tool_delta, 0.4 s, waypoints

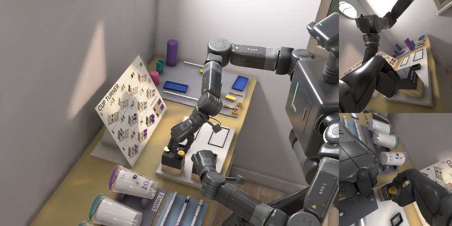R 105 1102 1120, 0 100 0, -93 0 -38, 19, tips 9 29 124, 25 64 125, 4 61 123, -10 43 56, -22 42 51. L 191 1109 1064, -4 84 54, 9 54 -84, 0, tips 21 -44 80, 18 -45 123, 6 -43 75, -10 -40 67, -22 -39 60. Base. Camera 2029, 3 63 77, 100 -6 0

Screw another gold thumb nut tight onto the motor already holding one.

R501501500500500500523t507489501i500509500m502514502r500498508l501498504 L500508510498500500500t500500500i502509496m500500501r500500501l500500501 B500500500
